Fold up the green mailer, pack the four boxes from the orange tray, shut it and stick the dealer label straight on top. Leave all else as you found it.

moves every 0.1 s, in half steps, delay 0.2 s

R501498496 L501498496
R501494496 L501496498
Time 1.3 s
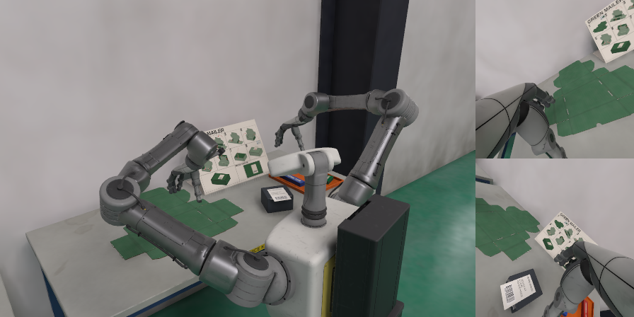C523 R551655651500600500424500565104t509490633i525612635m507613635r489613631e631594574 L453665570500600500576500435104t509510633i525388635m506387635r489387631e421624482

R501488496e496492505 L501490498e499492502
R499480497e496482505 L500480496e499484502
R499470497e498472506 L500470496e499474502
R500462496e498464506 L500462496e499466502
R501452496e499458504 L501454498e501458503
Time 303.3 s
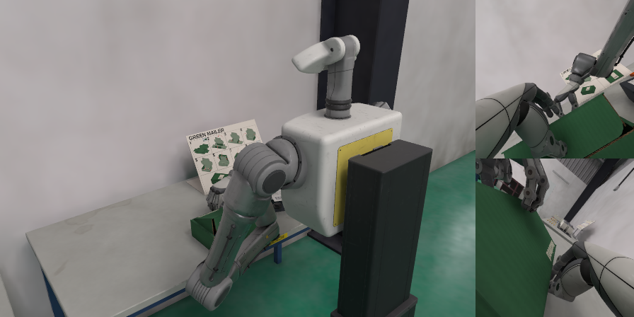C523 R474714626475595482423469445003t517541634i525560635m506560635r489561631e578642625 L494696593473578556548561437052t512487634i525420636m506418636r489421631e476688474

Lt500495500r500501500
Ri501500500 L502508497502500501500t500495500m500504500
Lt500494500i500504500r500501500
Lt500494500m500503500
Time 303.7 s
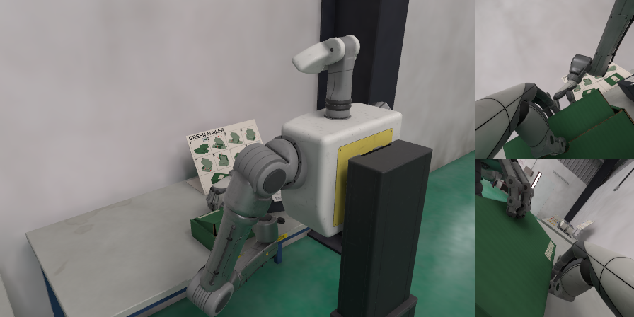C523 R474714626475595482423469444003t517541634i524561635m506560635r489561631e578642625 L496702591470572563543569442044t513483633i525423635m506421635r489423631e477688469

R508492506506498499500t500497500i500502500m500503500r500502500 L501502498t500496500i500503500m500502500r500501500
R533468530520492493500t499496500i500505500m500504500r500504500 L503504492502500501500t500499500i500501500m500501500r500500499
R558444556537484485500t500498500i500503500m500502500r500502500 L506508489i500500499r500501500
R567432567546480482500t499496500i500504500m500504500r500504500 L508512486502500501500t500500499m500500499r500499500
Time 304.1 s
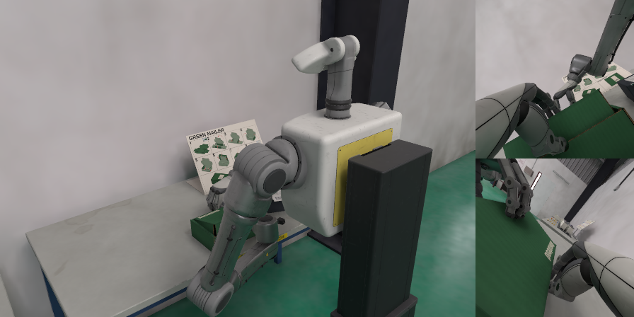C523 R474714626475595483423470444004t517541634i525561635m506561635r489561631e578641626 L496702591469572563543569442044t513482634i525423635m506422635r489422631e477688469

R566436558546480482500t500498500i500501500m500502500r500502500 L508514486r500501500
R559442545546480482500t499495500i500504500m500505500r500505500 L505516486502500501500t500501500r500501500
R551450532547480481500t500498500i500501500m500502500r500501500 L506518489t499505501i500499501m500499500r500499500
R543458513549478479500t499496500i500504500m500504500r500504500 L506520489t499507500i500495500m500495500r500495500
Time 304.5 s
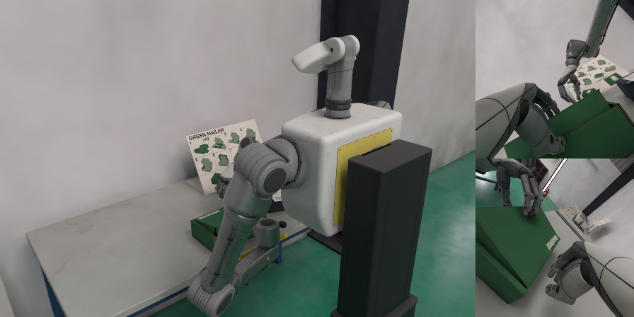C523 R487703639486599509429496430013t516536634i525565635m506565635r489566631e585621636 L497704589469571564543570443043t514480633i525422635m506420635r489421631e478688467

R542464492547478478500t499494500i500506500m500506500r500506500 L506524489t500502500i499495500m500496500
R553468467546480480500t499494500i500506500m500506500 L504524491t499504500i499492500m500493500r500492499
R570472448547480481500r500504500e461374485 L503524492t500501500i499494500r500494499
R585476431547480481500i500502500e437366467 L503522492t499504500i500491500m500493500r500491499
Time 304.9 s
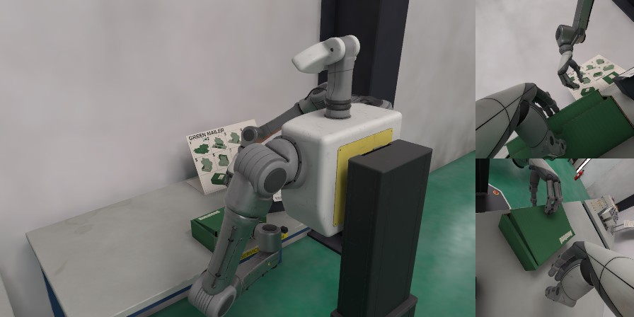C523 R496695644495592540441529425022t515532634i525569635m507570635r489570631e585598639 L498709587468570564542571443054t513487634i525417635m507415635r489416632e479689466

R598482421547480478500e441392465 L502520494t499506500i500489500m500491500r500492500
R601486421545480477500e461456478 L501512496t499505500r500495501
R599494427547482478500e486516499 L502498497t500502500i500498500m499495500r500499501
R596504440547482481500e493558510 L508472496492500494500i500503500m499499500e497500498
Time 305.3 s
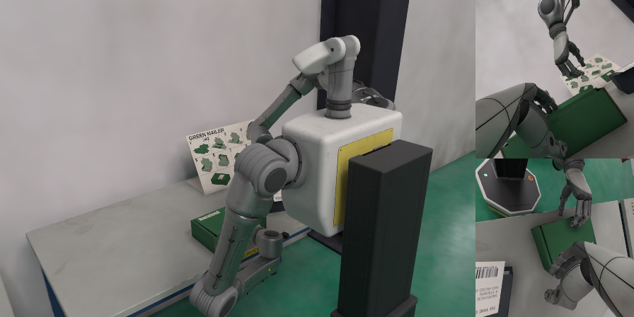C523 R513690633497574567457560432030t515528634i525574635m507574635r489574631e575572634 L499713586468570564542571444067t512490634i525407635m507406635r489407631e480689465

R594516449549480482500e493592512 L510448490487502487500t500501500i500502500r500499500e499500494
R597534456549480482500e492626511 L506434489487504485500m500503500r500499500e493498492
R593550463549480482500e494650505 L491432488490506480500t500502500i500498500m501502500r500497500e479492491
R579564479549482482500e495658494 L465430486495512474500t499505500i500496500m501498500r500495500e449476481
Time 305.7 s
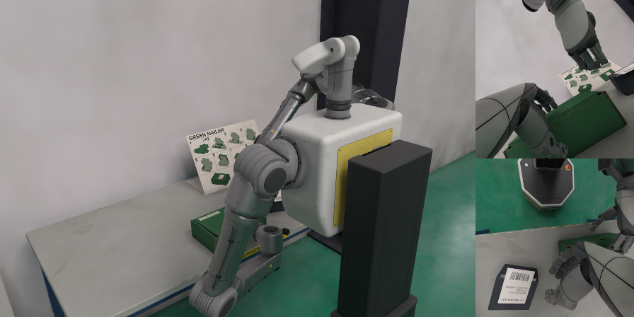C523 R532690622494549587475583451030t515528634i525574635m507574635r489574631e575581636 L500709585472574561545566440073t512492634i525405635m506402635r489405632e480689464

R556570500550482480500e480642480 L437430480500516467500t500502500i500498500m500499500r500498500e417456464
R523578525550480480500e461616465 L411428475502518464500t499504500i500496500m500496500r500496500e388432450
R498578539545480484500e455588463 L402434473503518467500t499505500i500494500m500495500r500495500
R493550530528488489500 L433456482502510481500
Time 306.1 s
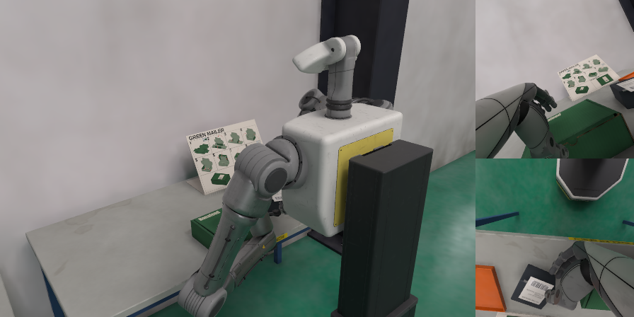C523 R548701619486519597491597479030t515528634i525574635m507574635r489574631e573610635 L494695582491581558551554433078t511496634i525402635m507402635r489401632e470684460

L476482492500504493500
hold
R504500498
Lt500501500
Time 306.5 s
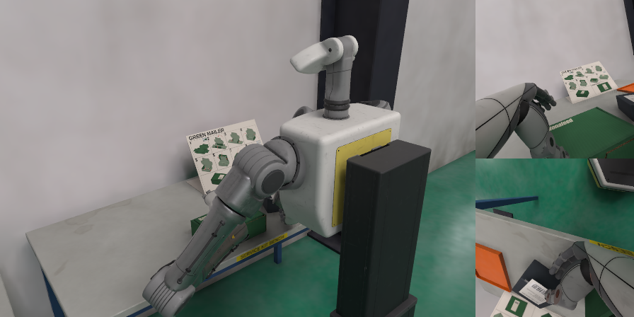C523 R547710625478500598500600500030t515528634i525574635m507574635r489574631e567622630 L481687579508580559553546429088t510501634i525396635m507397635r488396632e454673452

Lt499506499i500492497m500496499r500499500
Lt497519496i500479491m500485495r500491497
Lt496529489i500470484m500471487r500480491
Lt497528485i500473482m500471483r500471485
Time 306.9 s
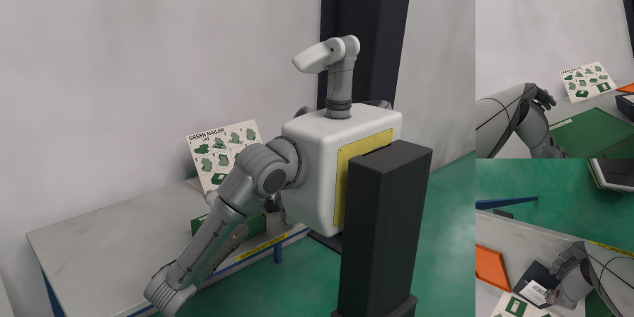C523 R547710625478500598500600500030t515528634i525574635m507574635r489574631e567622630 L482687579508580559553546429091t510503634i525395635m507396635r488396632e454673452

Lt498523484m500476483r500473483
Li500490491
Lm500493494r500491493
Lr500494495
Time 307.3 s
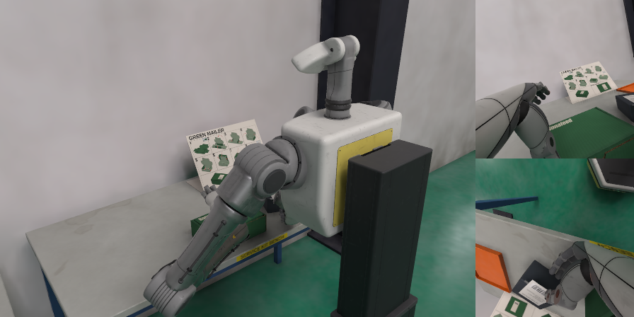C523 R547710625478500598500600500030t515528634i525574635m507574635r489574631e567622630 L482687579508580559553547429104t506535619i525363616m507364618r488368618e454673452

R501498506
R498500526
R492500547
R491500558
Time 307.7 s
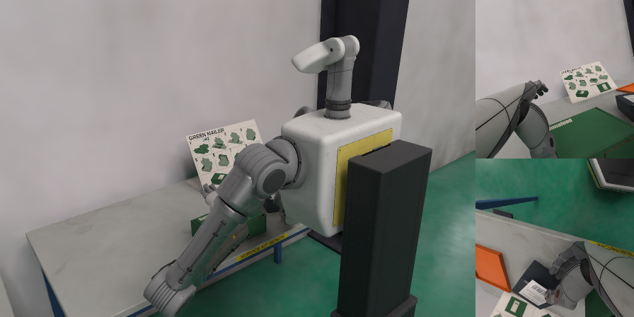C523 R547710625478500598500600500030t515528634i525574635m507574635r489574631e568622630 L482687579508580559553547429104t506539615i525358612m507357612r488357609e454673452

R492500554
R497498533
hold
R501498498
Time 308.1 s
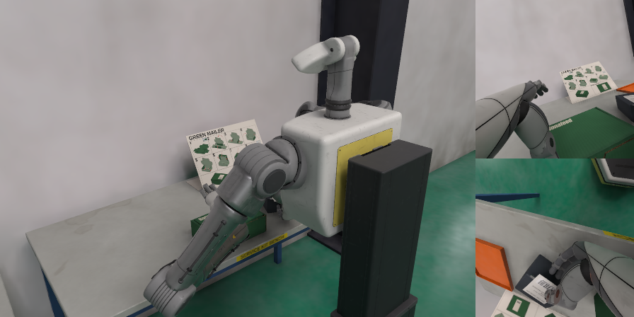C523 R545711636479500598500600500030t515528634i525574635m507574635r489574631e571617632 L482687579508580559553547429104t506539615i525358612m507357612r488356608e454673452

Rt500503500i500498500m500498500r500498500
Rt501505500i500495500m500496500r500495500
Rt501505500m500496500r500495500
Rt501505500i500495500m500496500r500495500
